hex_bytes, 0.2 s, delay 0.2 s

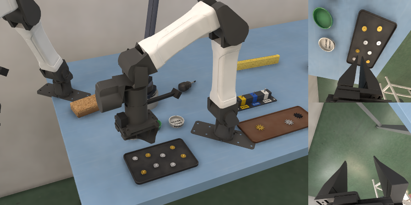R -458 573 707, 0 100 -6, 95 -2 -32, 75. L -5 621 690, 0 100 0, 48 0 -88, 10. Camera 694, 0 58 81, 100 0 0

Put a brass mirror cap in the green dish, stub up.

8008008008008008000007C97FD8787FB7EE808DB3
